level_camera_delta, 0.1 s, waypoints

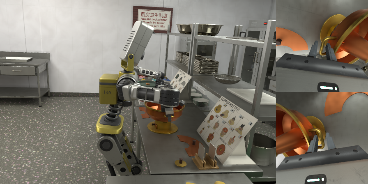R 225 546 1381, 19 88 44, 8 43 -90, 27. L 193 545 1708, 2 91 -42, 9 -42 -90, 27. Base. Camera 690, 1 27 96, 100 -5 0

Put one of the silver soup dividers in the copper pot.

R497470482500499500500 L502470518500500500500 B500500500
